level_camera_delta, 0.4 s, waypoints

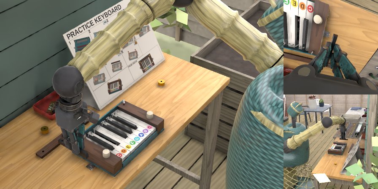R -201 946 991, -2 100 0, -60 -1 -80, 10. Camera 1049, 0 61 79, 100 0 0

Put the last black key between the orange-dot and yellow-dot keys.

R568490574500500499490
